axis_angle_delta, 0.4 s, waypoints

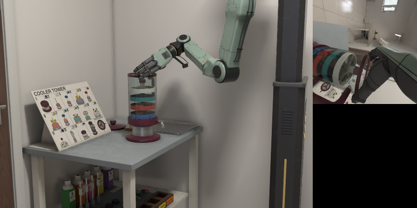R 575 -118 320, 81 12 -57, -14 99 0, 115, tips 19 -21 143, 27 132 146, 5 132 148, -16 125 146. Camera -238 1842 548, 35 -92 -17, -93 -36 -1

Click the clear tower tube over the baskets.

position: 0.3 0.0 0.0; rotation: -0.59 0.79 0.13 0.2; thumb: -0.1 1.6 0.3; index: -0.2 -2.1 0.6; middle: 0.1 -1.4 0.2
